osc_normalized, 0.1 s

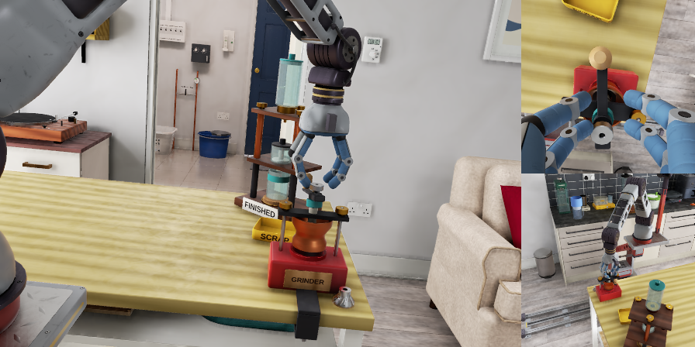R 673 -454 210, 0 -1 -100, 16 -99 1, 34, tips 18 -25 147, 18 25 146, -18 26 147, -18 -25 147. Base. Camera -230 -342 454, 96 0 -26, 3 -100 10

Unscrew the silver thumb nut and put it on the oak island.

[-0.114, -0.024, 0.000, 0.000, 0.000, 0.000, 0.46, 0.000, 0.000, 0.000, 0.000, 0.000, 0.000, 0.000, 0.000, 0.000, 0.000, 0.000, 0.000, 0.000, 0.000, 0.000]
